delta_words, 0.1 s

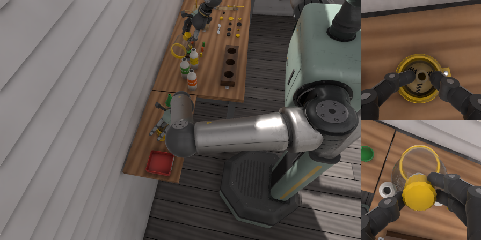R -15 712 958, -47 87 16, -16 -26 95, 29, tips 0 -25 144, 23 17 146, 0 22 146, -23 80 145. L -164 946 606, -52 82 24, 42 0 91, 17, tips 0 20 144, 23 -99 133, 0 -14 145, -23 -99 133. Base. Camera 1044, -7 84 54, 100 8 0

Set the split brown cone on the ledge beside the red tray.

R right 0 close 15t500525490i500480492m500481493r500500500 L right 0 open 8t500502501i500497497m500494502r500497497 B500500500
